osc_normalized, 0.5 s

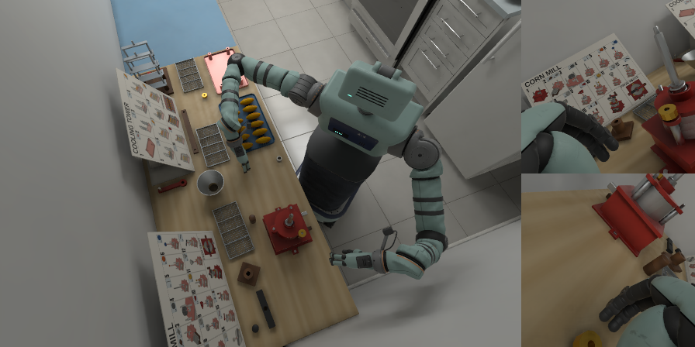R 406 -320 32, 0 0 -100, 59 81 0, 40, tips 13 13 104, 18 65 105, 3 65 106. L 549 160 181, -5 -42 -91, -75 62 -24, 32, tips 13 -17 105, 18 -62 105, 3 -61 105. Base. Camera 743 21 1047, -31 -24 -92, -55 83 -3

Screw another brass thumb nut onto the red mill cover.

[0.002, 0.000, -0.105, 0.000, 0.000, 0.000, 0.01, 0.000, 0.000, 0.000, 0.000, 0.000, 0.000, 0.000, 0.000, 0.000, 0.000, 0.000, 0.000, 0.000, 0.000, 0.000, 0.21, 0.000, 0.000, 0.000, 0.000, 0.000, 0.000, 0.000, 0.000, 0.000, 0.000, 0.000, 0.000]
